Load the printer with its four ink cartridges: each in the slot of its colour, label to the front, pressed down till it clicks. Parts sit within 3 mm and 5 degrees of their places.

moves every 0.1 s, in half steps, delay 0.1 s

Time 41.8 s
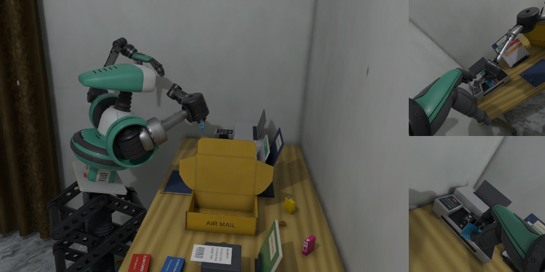C519 R500643711520597517595477522005t515533624i516559625m507545563r490543556l478541551e496598615 L437588713530595495406530516096t515512623i521394624m504394625r487393622l472396602e362620742

R475604520e503596532
R480594513e499586523
R485578508e497572516
R490560505e495558509
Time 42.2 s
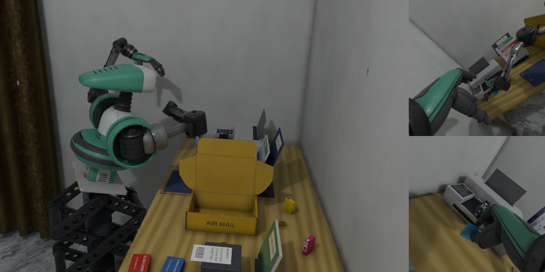C519 R495665715520597517595477522005t515533624i516559625m507545563r490543556l478541551e496617622 L437588714530595495406530516096t515512623i521394624m504394625r487393622l472396602e362620742

R495544503e497544503
R498528499e499530502
R500514500e500516500
R500504500e500506500
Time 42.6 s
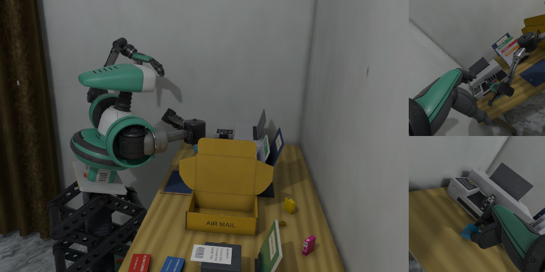C519 R494673716520597517595477522005t515533624i516559625m507545563r490543556l478541551e496627623 L437588713530595495406530516096t515512623i521394624m504394625r487393622l472396602e362620742

hold
hold
hold
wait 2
R502506499501500504500
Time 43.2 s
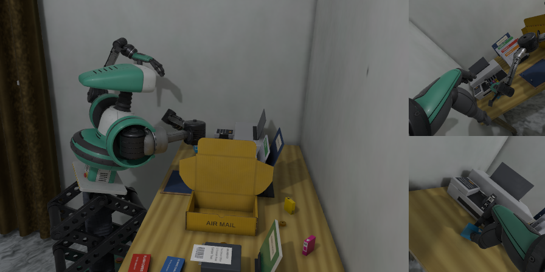C519 R494673716520597517595477522005t515533624i516559625m507545563r490543556l478541551e496628623 L437588714530595495406530516096t515512623i521394624m504394625r487393622l472396602e362620742

R504514499502500509500
R504520499501500511500
R501520498
R498512499
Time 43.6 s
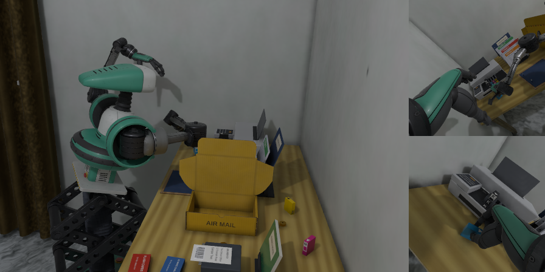C519 R495677716514597518596482522005t515533624i516559625m507545563r490543556l478541551e497630622 L437588713530595495406530516096t515512623i521394624m504394625r487393622l472396602e362620742

R500504500
hold
hold
R500502500499500502500t501507498i501493498
Rt500502499i500498499
